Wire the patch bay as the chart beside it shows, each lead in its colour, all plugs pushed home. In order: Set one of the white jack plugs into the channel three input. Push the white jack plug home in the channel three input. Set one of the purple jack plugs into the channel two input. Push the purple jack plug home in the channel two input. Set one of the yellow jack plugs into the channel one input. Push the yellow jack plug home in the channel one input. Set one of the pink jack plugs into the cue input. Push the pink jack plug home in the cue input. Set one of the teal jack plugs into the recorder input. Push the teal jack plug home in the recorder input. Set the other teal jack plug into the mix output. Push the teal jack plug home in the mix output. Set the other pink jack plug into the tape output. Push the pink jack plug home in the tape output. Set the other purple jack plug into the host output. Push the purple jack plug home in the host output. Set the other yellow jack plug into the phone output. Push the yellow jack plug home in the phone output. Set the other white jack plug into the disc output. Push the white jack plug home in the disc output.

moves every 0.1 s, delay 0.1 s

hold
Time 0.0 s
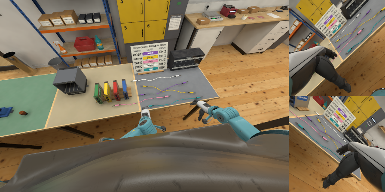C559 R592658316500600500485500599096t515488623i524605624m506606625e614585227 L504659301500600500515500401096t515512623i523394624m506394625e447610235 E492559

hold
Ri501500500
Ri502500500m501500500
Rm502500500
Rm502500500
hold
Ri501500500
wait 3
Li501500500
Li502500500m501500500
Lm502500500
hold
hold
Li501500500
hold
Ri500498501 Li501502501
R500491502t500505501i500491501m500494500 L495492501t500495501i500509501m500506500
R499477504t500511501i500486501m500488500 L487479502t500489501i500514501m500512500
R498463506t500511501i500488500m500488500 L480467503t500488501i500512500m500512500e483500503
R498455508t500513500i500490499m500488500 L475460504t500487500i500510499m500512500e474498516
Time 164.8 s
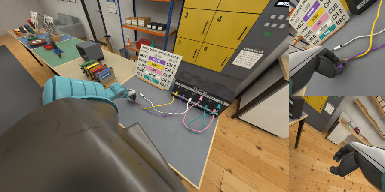C548 R639581205500600500581500558025t515527624i523566625m507567625e587537125 L478639363499600497460497409008t515465624i523441625m506442625e416592292 E555548

L516468498501516501500
L521472498501518500500
L524477498500519500500
L526481497500519500500
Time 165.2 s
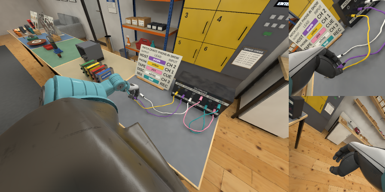C548 R639581205500600500581500558025t515527624i523566625m507567625e587537125 L485626363498600498441497419008t515465624i523441625m506442625e413586301 E555548

L527484497500518500500
L526486497500518499500
L526487497501519499500
L525487497501519500500
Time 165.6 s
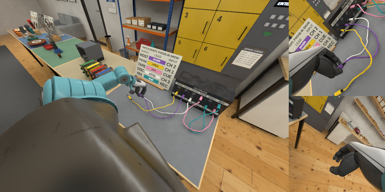C548 R639581205500600500581500558025t515527624i523566625m507567625e587537125 L496619361497600499421497439008t515465624i523441625m506442625e415581314 E555548

L525488497500519500500
L525488497500519499500
L525488497500519499500e512481527
L525489497500519499500e514480527
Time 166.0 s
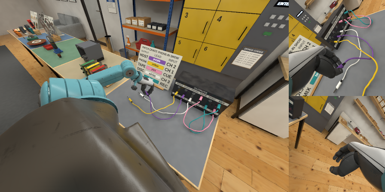C548 R639581205500600500581500558025t515527624i523566625m507567625e587537125 L507613360497600501407498464008t515465624i523441625m506442625e419575325 E555548

L526490497501518499500e516480526
L526492497501518499500e519482524
L526493497500519499500e522489521
L526494497500519499500
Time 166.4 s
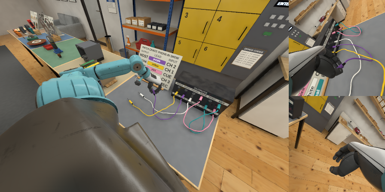C548 R639581205500600500581500558025t515527624i523566625m507567625e587537125 L518609359498600503400498491008t515465624i523441625m506442625e426566337 E555548

L527496497500518499500
L529497497500518499500
L531498497500519499500
L531499498501519499500
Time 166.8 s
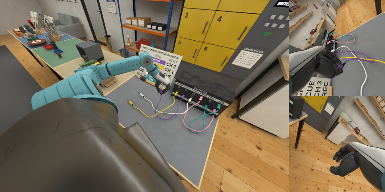C548 R639581205500600500581500558025t515527624i523566625m507567625e587537125 L529608358500600503402499519008t515465624i523442625m506442625e439569343 E555548

L532502500501519499500
L532506503500518499500
L531510508500518499500
L527514512501516499500
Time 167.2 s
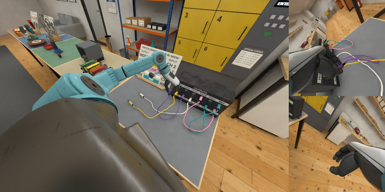C548 R639581205500600500581500558025t515527624i523566625m507567625e587537125 L543609358502600503411500546008t515465624i523442625m506442625e458575345 E555548

L520514513501511499500
L513512512501506500500
L506507507
L502503503
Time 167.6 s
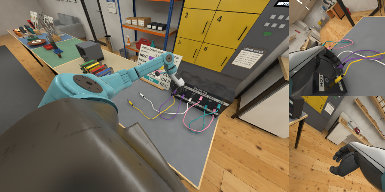C548 R639581205500600500581500558025t515527624i523566625m507567625e587537125 L552614363503600503421501561008t515465624i523442625m506442625e473576345 E555548

hold
hold
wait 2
L499500500
hold
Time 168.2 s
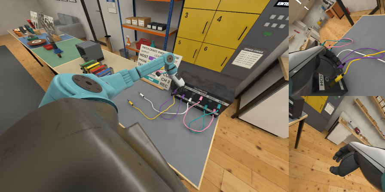C548 R639581205500600500581500558025t515527624i523566625m507567625e587537125 L553615364503600504421500561008t515465624i523442625m506442625e474576345 E555548

hold
hold
L501500502499501500500
L502500504498504501500t502477490i498512495
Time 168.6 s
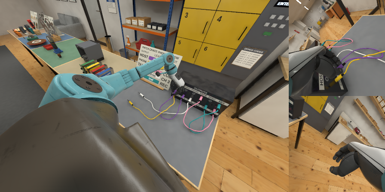C548 R639581205500600500581500558025t515527624i523566625m507567625e587537125 L552615364503600504421500561008t515465624i523442625m506442625e473576345 E555548

L504499505498505502500
L504499504498504502500
L504500504
L503500505
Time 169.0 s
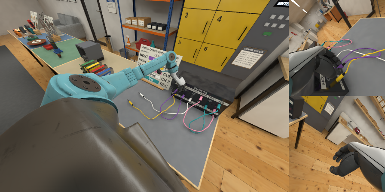C548 R639581205500600500581500558025t515527624i523566625m507567625e587537125 L554615366501600500424501565007t514464624i523442625m506442625e479574345 E555548

L503500504
L504499504
L504499504
L502500504
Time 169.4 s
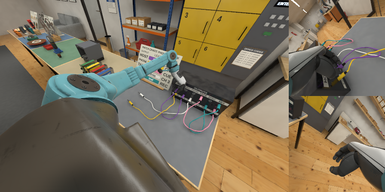C548 R639581205500600500581500558025t515527624i523566625m507567625e587537125 L555615368501600500424501565007t514464624i523442625m506442625e482573345 E555548

L501500502
hold
hold
L501499501
L502499502
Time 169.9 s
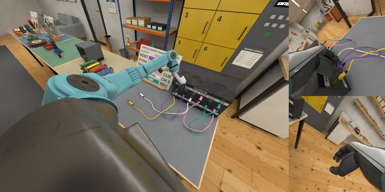C548 R639581205500600500581500558025t515527624i523566625m507567625e587537125 L556615368501600500424501565007t514464624i523442625m506442625e483572345 E555548

L503499504
L504499505500501500500
L505499506
L506500507
